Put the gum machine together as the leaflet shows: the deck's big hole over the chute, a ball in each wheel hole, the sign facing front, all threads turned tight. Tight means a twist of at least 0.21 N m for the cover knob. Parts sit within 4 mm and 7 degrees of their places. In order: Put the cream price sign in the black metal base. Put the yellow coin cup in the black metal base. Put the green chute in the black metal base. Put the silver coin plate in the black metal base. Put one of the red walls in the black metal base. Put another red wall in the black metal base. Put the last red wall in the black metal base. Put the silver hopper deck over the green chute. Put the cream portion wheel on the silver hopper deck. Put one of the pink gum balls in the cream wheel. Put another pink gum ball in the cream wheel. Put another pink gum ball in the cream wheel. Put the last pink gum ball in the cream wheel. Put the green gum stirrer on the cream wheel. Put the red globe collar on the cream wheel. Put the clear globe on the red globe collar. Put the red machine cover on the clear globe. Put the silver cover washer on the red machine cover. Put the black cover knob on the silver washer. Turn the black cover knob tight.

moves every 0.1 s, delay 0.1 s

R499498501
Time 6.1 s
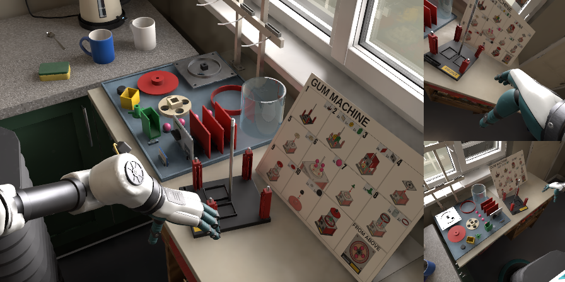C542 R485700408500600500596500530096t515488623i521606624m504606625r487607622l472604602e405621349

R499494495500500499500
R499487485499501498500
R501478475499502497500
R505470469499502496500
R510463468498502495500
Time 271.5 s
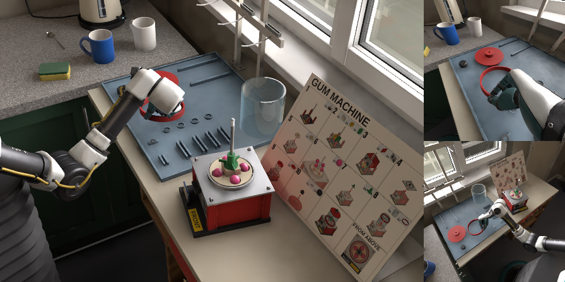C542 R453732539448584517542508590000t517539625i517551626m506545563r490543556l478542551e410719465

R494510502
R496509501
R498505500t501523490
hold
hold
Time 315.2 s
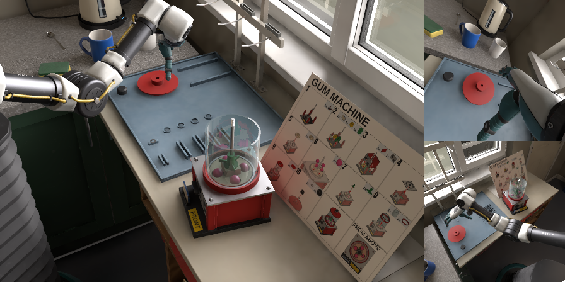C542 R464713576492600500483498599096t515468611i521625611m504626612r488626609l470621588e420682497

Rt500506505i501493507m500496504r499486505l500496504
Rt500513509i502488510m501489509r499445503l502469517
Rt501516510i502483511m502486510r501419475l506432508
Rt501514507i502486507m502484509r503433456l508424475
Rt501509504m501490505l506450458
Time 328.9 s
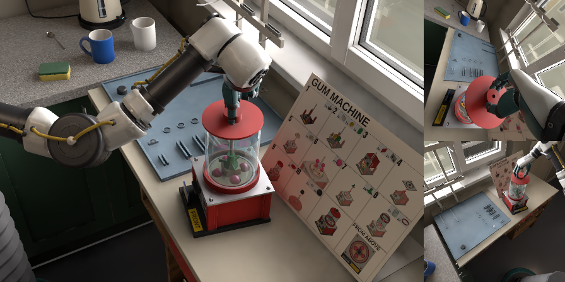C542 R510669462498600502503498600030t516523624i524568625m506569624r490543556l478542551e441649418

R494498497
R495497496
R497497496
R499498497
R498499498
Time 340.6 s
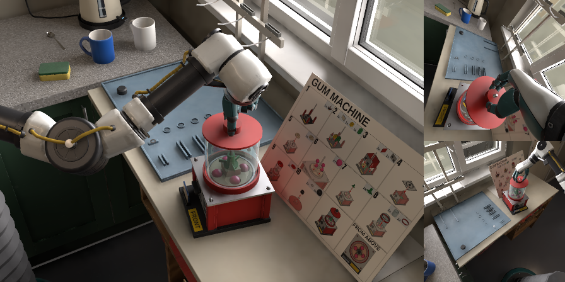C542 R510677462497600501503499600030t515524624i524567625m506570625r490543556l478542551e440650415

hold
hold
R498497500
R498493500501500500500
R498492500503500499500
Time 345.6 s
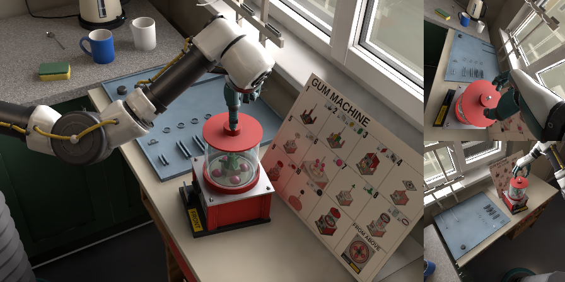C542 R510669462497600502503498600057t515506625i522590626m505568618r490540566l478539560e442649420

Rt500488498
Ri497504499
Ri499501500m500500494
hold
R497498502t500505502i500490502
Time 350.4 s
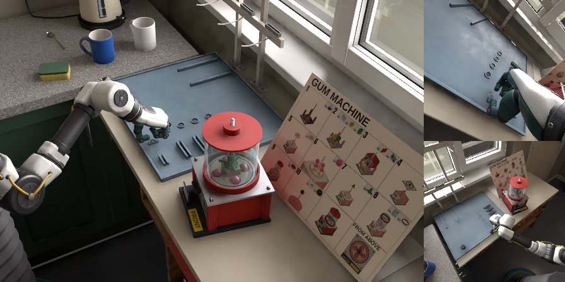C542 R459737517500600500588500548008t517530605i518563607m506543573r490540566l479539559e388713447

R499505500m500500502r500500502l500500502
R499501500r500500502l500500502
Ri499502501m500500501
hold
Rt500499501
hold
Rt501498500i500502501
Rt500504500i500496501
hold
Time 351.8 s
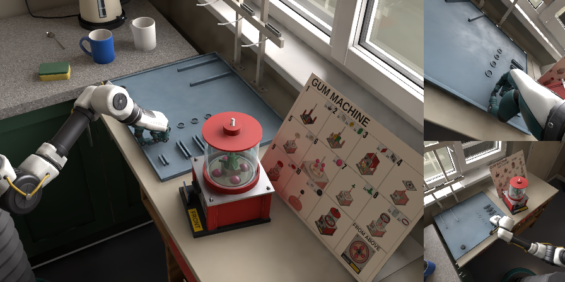C542 R459740517500600500589500546003t517533607i518560608m506543574r490540566l479539559e387713447

Ri501496498
Rt500503499i500496499m500500497r500500497
Rm500500497r500500497l500500498
Rm500500497r500500497l500500498
Rm500500497l500500498
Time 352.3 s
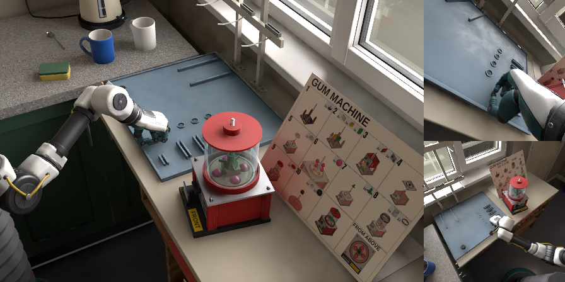C542 R459740517500600500589500546003t518533606i518559608m506543569r490540562l479539556e387713447

Rm500500497r500501498l500501498
hold
R499496499
R499493499m500501498r499501498l500501499
R500489500t500504498i501496498
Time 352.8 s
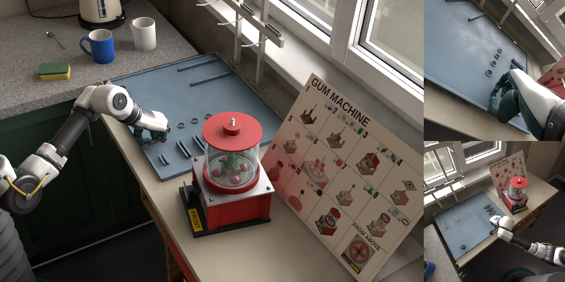C542 R458739517500600500589500546003t518533607i518559608m506543566r490541559l479540553e387713447

R500487500m500501499
R501484499500499500500t500503499i501497499m500500501r500501500
R504480497500498500500m500500502r500500501l501500501
R509472494500495500500m500500503r500500502l501499502
R514465490500491500500
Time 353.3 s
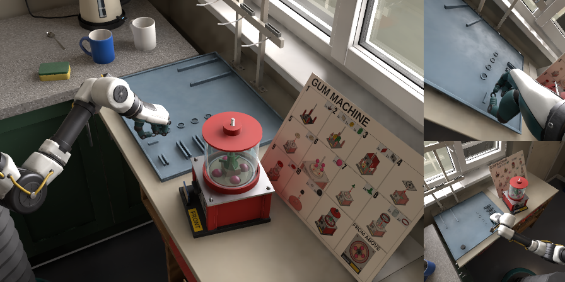C542 R460732516500600500588500548003t518533607i519559608m506544566r490541558l479541553e390712447

R522458485500487500500
R528453480500484500500
R531451477500482501500
R531452475500482501500
R530455475500482500500t500503498i500497498
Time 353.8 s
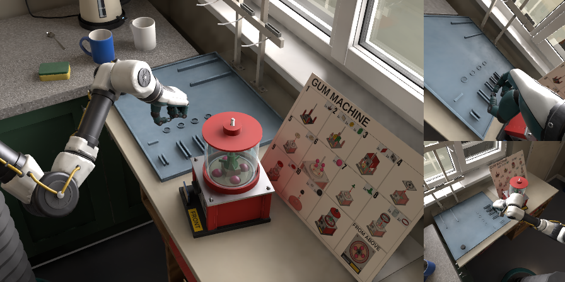C542 R473711507500600500573500568003t517533607i519559608m506544567r490541560l479540554e414699431

R530457474500481500500t500504498i500496498
R531458472501480500500i500495498m500500499r500501499l500501499
R533457470501480501500m500500498r500501498
R535457468501480501500t501505498l500501498
R536458467501481500500i501495497m500500498
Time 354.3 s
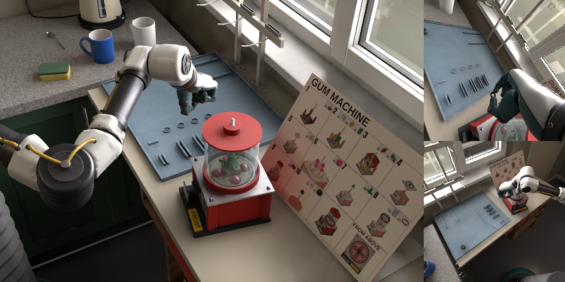C542 R489690493500600499546501589000t517535606i519556607m506544566r490542559l479541554e434661407

R535460466501481500500i500498499
R530467467500483500500t499501501i500497501m500499509r500498508l500498507
R525473470500485500500t499501502
R523477469500487500500t499502501m500500508
R521480468500488500500t500504500
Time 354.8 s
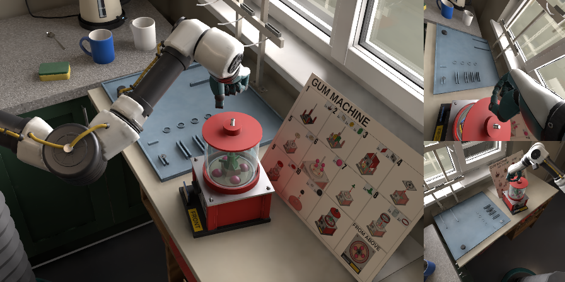C542 R506673476500600501518499598000t517538606i519552608m506543573r490540565l478539559e439652412

R515486474499491500500t500505500
R506493486t500501499i500498499
Rt501501499i501497499m500500498r500500498l501500498
Rt501501498i501496498m500500497r500500497
R497498500500500500500m500500497r500500497l501500497
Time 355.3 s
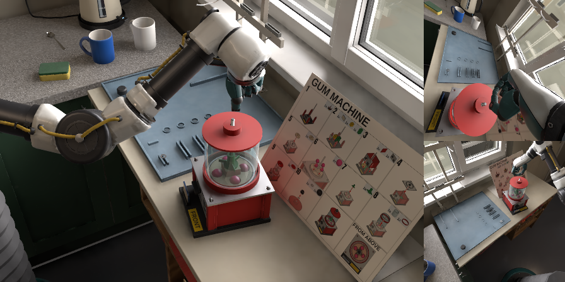C542 R512669468500600500508500600000t517540606i519552608m506543573r490540565l479539559e442651424

Rt500502499m500500497r500500497
Ri500498499m500500497r500501498l500501498
Rr500501498
hold
Rl500500499
R493496503500499500500t500501499i500500499
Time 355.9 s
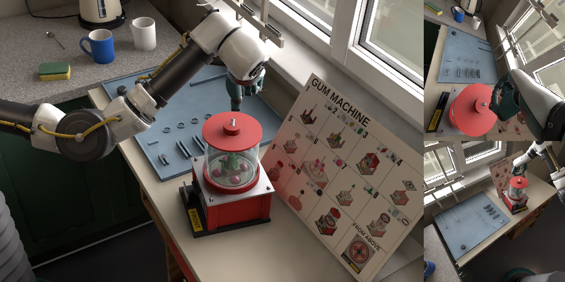C542 R512669468499600501508499600000t517540606i519551608m507543569r490541561l479540555e442651424

R486493509500498500500t500496500i499506500m500500502r500500502l500500501
R478499517501496499500t500490500i498513500r500499505
R471512523501495499500t500489501i498514500m500500502
R466526526501493500500t500491502m500500502r500500502l500500502
R463534528501492501500t500497500i499503500m500500502r500500501
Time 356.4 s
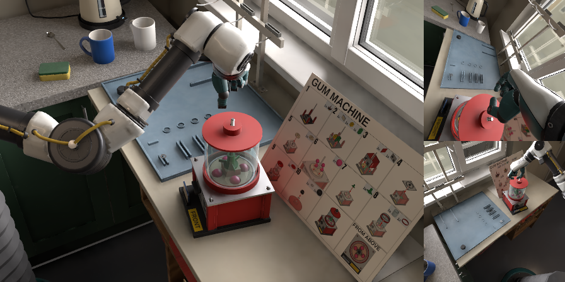C542 R503671475500600501502499600009t517530606i518564607m507543571r490540565l478540556e440652417

R464539528501491500500m500500503
R464542528501490500500t500500499l500500501
R466543526501490500500
R467545525501490500500
R468547524500490500500
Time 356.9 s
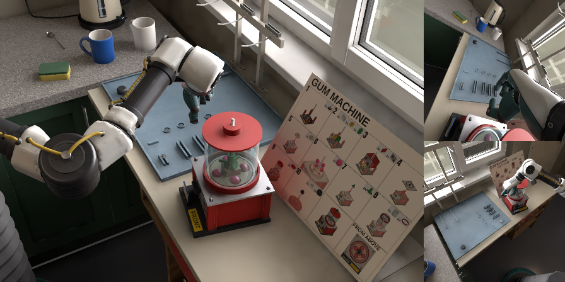C542 R486692489500600502486498599011t517528606i517566608m507543574r490540566l478540558e437656409

R470548522500490500500l501499501
R472548520500491500500
R473549518499491500500
R475547516499492499500
R479544513499493499500
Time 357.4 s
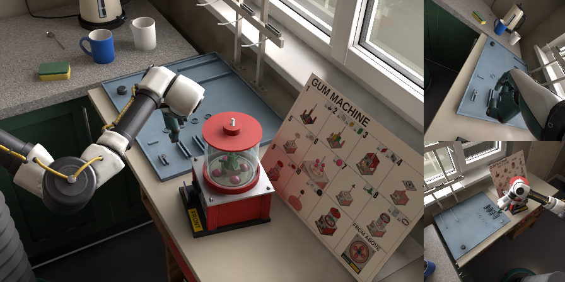C542 R472718499499600501469499595011t517528606i517566608m507543574r490540566l479539559e430676416

R485537509500495499500
R491529506500497500500
R495519503
R497509501
hold
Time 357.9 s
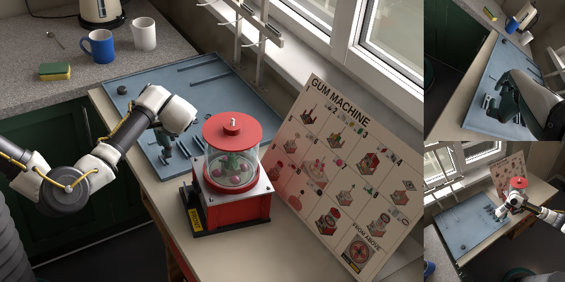C542 R466734502499600501464499593011t517528606i517566608m507543574r490540566l479539559e423689424

hold
hold
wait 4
R500501500500497500500i500499500
R500505500499493500500t500503499i500497499m500500499r500501499l500500499
R501508501499492500500t500501500i500499500m500500501r500501500l500500501
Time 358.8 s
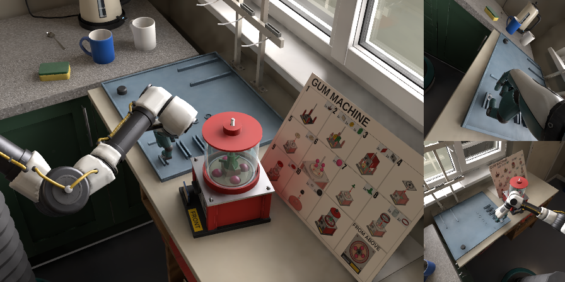C542 R467735502500600500461499592011t517528606i517565608m507543574r490540566l479539559e423689425

R500509501500492500500t500503499i500498499m499500500r500500499l500500499
R500509501500495500500t500500501i500500501m500500501r500500501l500500501
R498508500
R499504500
hold
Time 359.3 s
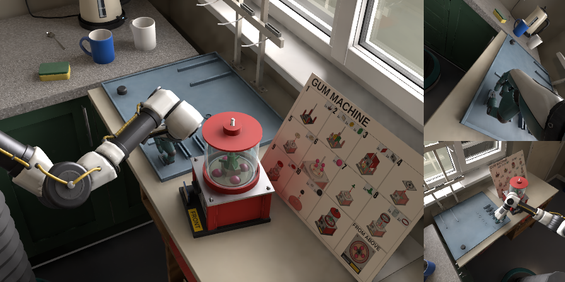C542 R467739502500600500453500588008t517531606i518564608m507543574r490540566l479539560e422691431

hold
Rt500499501
hold
Rt500498501
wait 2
R499499499502500501500
R499498499504500502500t500498502
R499499498505500502500
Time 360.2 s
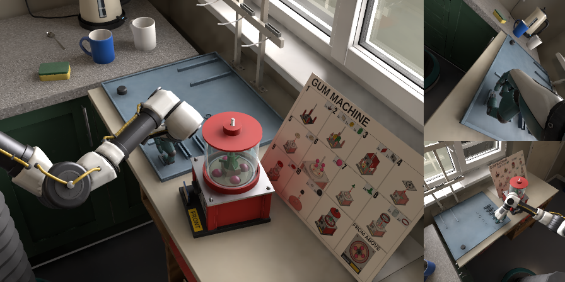C542 R467739503498600502453497588009t517530606i518564608m507543574r490540566l479539560e422691430

R498500498504500502500
hold
hold
hold
Rt501503501i501495500
Rt501504501
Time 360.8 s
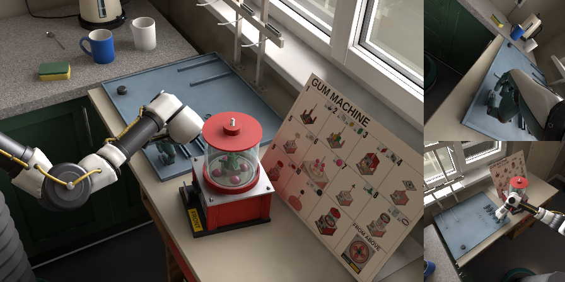C542 R467739502497600506453494588008t517530606i518564608m507543574r490540566l479539560e423690428

Rt501504500i501494499
R498501500i500494500
Rt500502500i500495500
Rt500499500i500498499r500500499l500500499
Rt501502498i501497497m500500497r500500497l500500497
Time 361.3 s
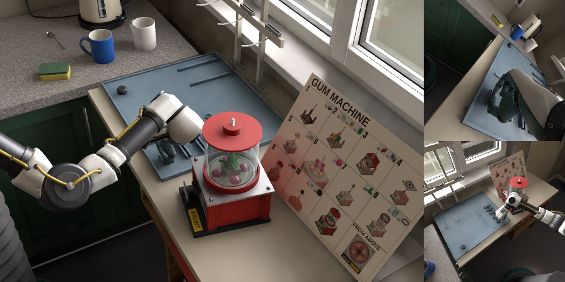C542 R467739502497600506453493588002t517533607i518557609m507543574r490540566l479539560e423690428

hold
Rt501504499i501495498m500500497r500500497l501500497
Rt500503499m500500497r500500497l501501498
hold
Rm500500497r500500497l500500498
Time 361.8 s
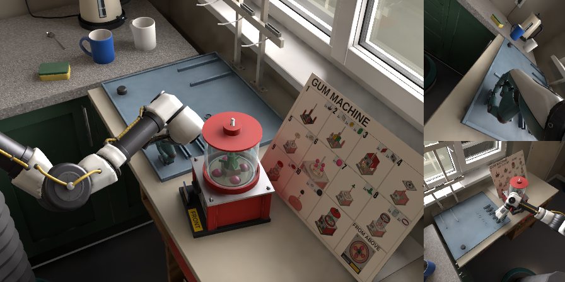C542 R467739502497600506453493588002t518534606i518558608m507543570r490540562l479540556e423690428

hold
Rm500500497r500500497l500500498
R498499500
R498498500
R498495500m500501498r499501499l500501499
R499493500
R499492500r500502499
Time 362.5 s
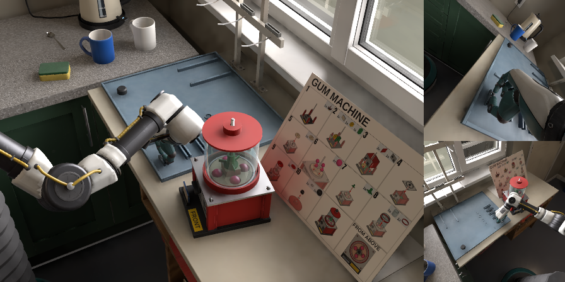C542 R467739502497600506453493588002t518533606i518558609m507544566r490540558l479540553e423690428

R499493500t500501499i501496498m500500501r500501500
Rm500500502r500500501l500500501
Rr500500502
Rm500500502l501499502
hold
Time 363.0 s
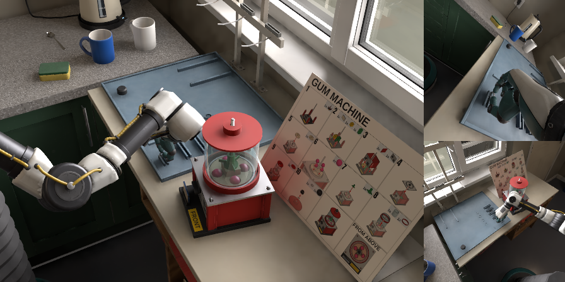C542 R467737502497600506453493588003t518533606i519558609m507544566r490542559l478541553e423689427

hold
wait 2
R499499507
R499499515
R499500519
R499501520
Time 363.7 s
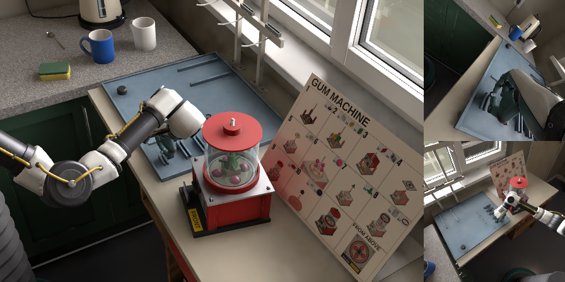C542 R467737506496600506453493588003t518533606i519558609m507544567r490542560l479540554e423690431

R499502519
R499503517
R500507512
R499509507
R499506503
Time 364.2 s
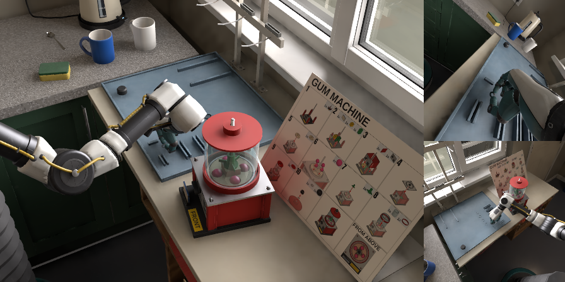C542 R467740514496600506453493588003t518533606i519558609m507544567r490542560l479540554e421692442

hold
hold
hold
Rt500501500i500498499
Rt501500500i500499500
Rt500498500i500502500
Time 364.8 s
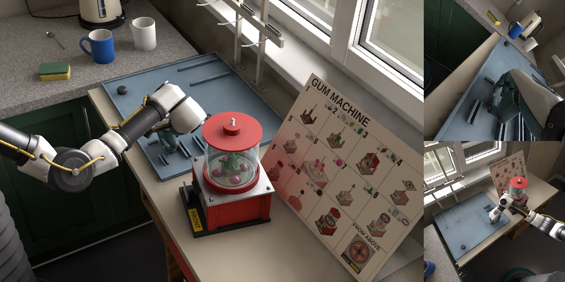C542 R467741515497600506453493588003t518533607i519558609m507544567r490542560l479540554e421693444

Rt500495501i500505500
Rt499492500i499511499m500500502r500499502l500500501
Ri499509499m500499504r500498503l500500502
Ri499505499m500499505r500499505
Rt500498500m500500504l500500502
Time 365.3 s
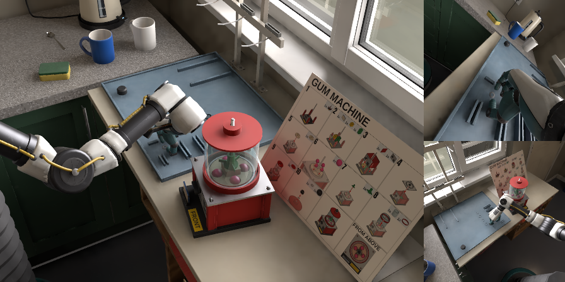C542 R467741514497600506453493588015t517526606i518568608m507543571r490540563l479540556e421693444

Rr500500502
Rm499500502r500500502l500500502
hold
hold
Rl500499501
hold
Rt500500501
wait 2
R498497500t500501500
R498495500500501500500
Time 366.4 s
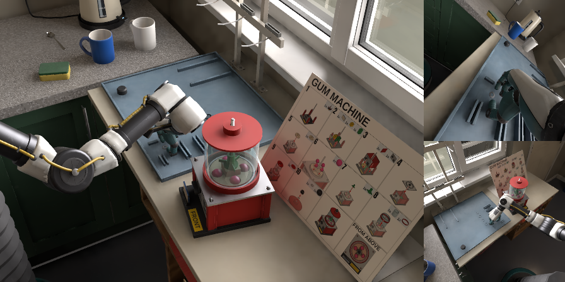C542 R467741514497600506453493588015t517525607i518568608m506543574r490540566l478539559e421693444

R497494500497502498500
R495495501494504497500
R495496501495503497500
hold
hold
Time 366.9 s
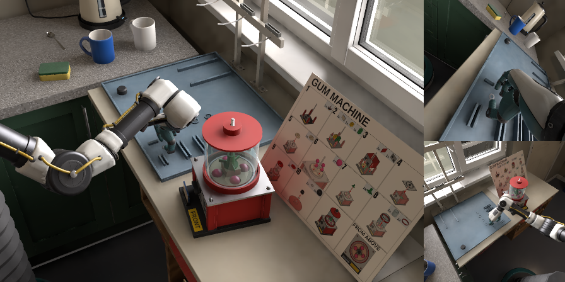C542 R466740514500600500456500590014t517526607i518568608m506543574r490540566l478539559e419694443

hold
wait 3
R499500498
R499502497
R499503497
R499502499500500501500
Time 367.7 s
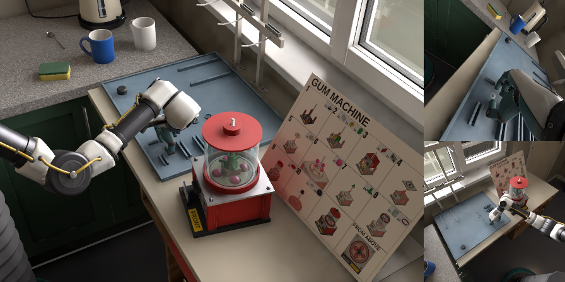C542 R467741514500600500456500590014t517526607i518568608m506543574r490540566l478539559e419694443

R498501499
R498500500
hold
hold
Ri499500501
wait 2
Rt500505500i500495501
hold
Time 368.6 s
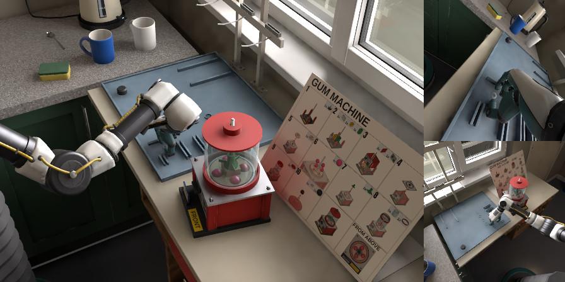C542 R467742514499600500456500590014t517526607i517567608m506543574r490540566l478539559e419694443

hold
R499500499i501495500
Rt500501500i500495500
Rt500498500i501495500
Rt500496500i500495500
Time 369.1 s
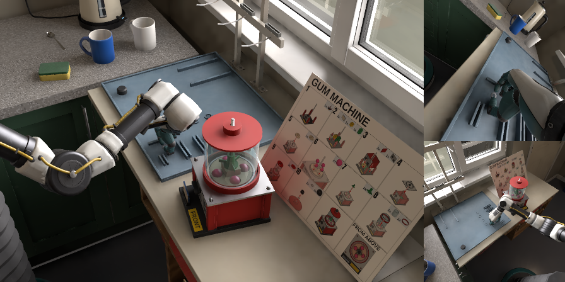C542 R467742514499600500456500590005t517532607i518561608m506543574r490540566l478539559e419694443

Ri500495500
Ri500495500
Ri500495500
Ri500495500
Rt500502499i500499499
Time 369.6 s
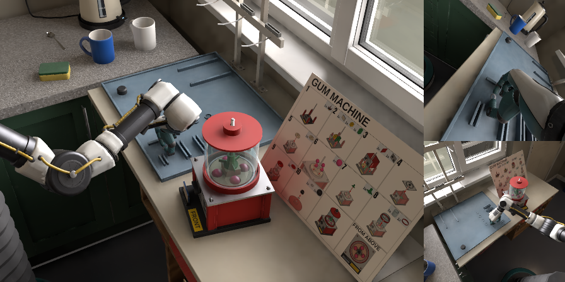C542 R467742514499600500456500590006t517528607i519555608m506543574r490540566l478539559e419694443

Rt501505498i501498498m500500498r500500497l501500498
Rm500500497
Rr500500497l501501497
Ri500496498m500500497r500500497
Rm500500497r500500497l500500498
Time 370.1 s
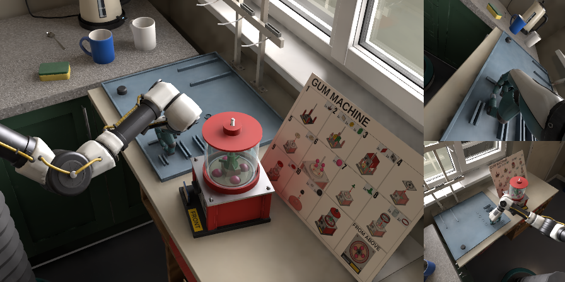C542 R467742513499600500456500590004t518530607i519556608m506543571r490540564l479539557e419694443

Rm500500497r500500497l500500498
Rm500500497r500500497l500500498
hold
R498498500t500502498i501495498m500500497r500501498l500501498
R498497500
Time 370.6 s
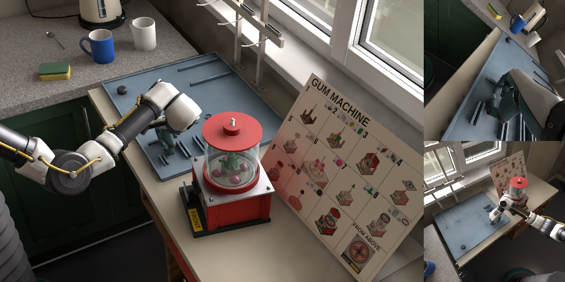C542 R467742513499600500456500590004t518530607i519556608m506543567r491540559l479540554e419694443

R499494500t499502499i501496498m500501498r499501499
R499492500t499501499m500501500r499501500
R499490500m500501502r499501501l500500501
R498491500
R499493500m500500502r500500502l500499502
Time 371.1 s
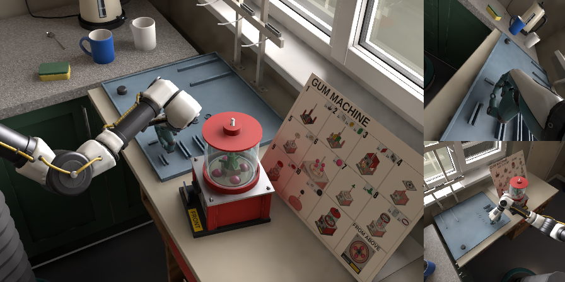C542 R467739514499600500456500590005t517530607i519556608m506544566r490542559l478541553e420694443

hold
hold
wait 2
R498492500
R499484499500501499500
R500476496500502499500
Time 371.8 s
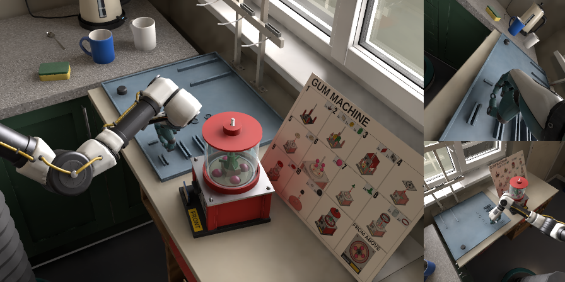C542 R467738514499600500456500590005t517530607i519556608m506544567r490541560l478540555e420693442

R501472493500503500500
R503466488500504501500
R507462484500505500500
R511459480501506500500
R513457476501507500500
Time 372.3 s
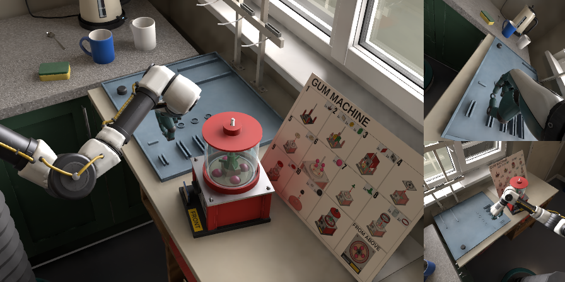C542 R469723509500600500461500592005t517530607i519556608m506544567r490541560l478540555e425688434

R515457474500507501500
R517457474500507501500
R519458474500508500500
R520459474500508500500
R522460474500508500500
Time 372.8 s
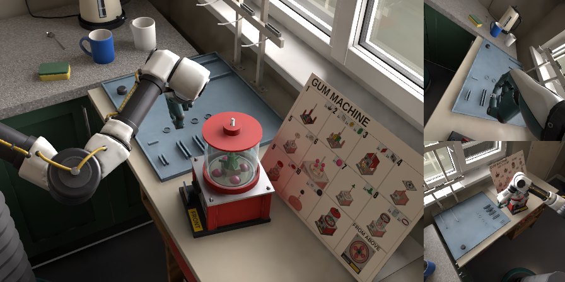C542 R477703497499600500474500596005t517530607i519556608m506544567r490541560l478540555e434670417

R523461474500508500500
R525462473500508500500
R526463473500508500500
R527464473500508500500
R528467473500507500500
